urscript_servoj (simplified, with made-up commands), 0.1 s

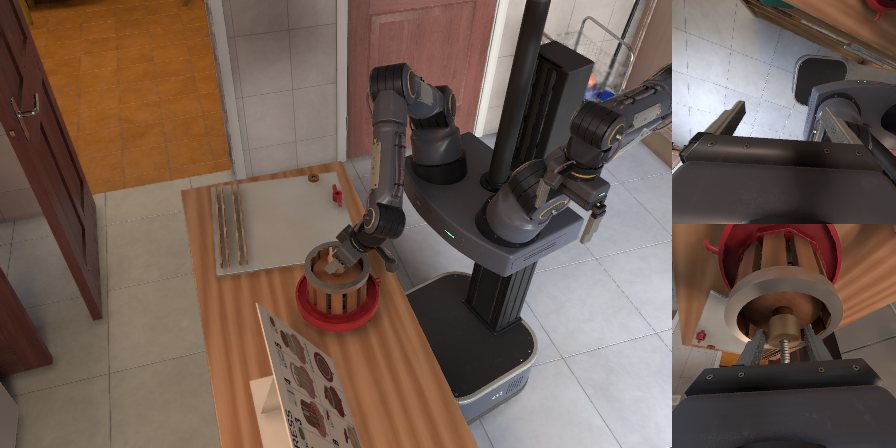R joints -39 64 3 72 -49 78 -51, 507 37 170, 23 -48 -85, 90 43 0, 56. L joints -4 -33 -10 110 -25 100 -9, 180 360 404, 0 0 -100, 0 -100 0, 110. Torso joints 531. Base. Camera 1014 874 1233, -37 -62 -69, -85 52 0
right: servoj([-0.6796, 1.1136, 0.0513, 1.2568, -0.8604, 1.3540, -0.8903])
right: rq_move(125)
left: servoj([-0.0644, -0.5811, -0.1661, 1.9262, -0.4426, 1.7397, -0.1647])
left: rq_move(0)
set_torso([0.531])
set_base([0.000, 0.000, 0.0000])

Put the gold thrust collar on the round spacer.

right: servoj([-0.6844, 1.0879, 0.0557, 1.2483, -0.8529, 1.3824, -0.9112])
left: servoj([-0.0644, -0.5820, -0.1657, 1.9269, -0.4426, 1.7397, -0.1644])
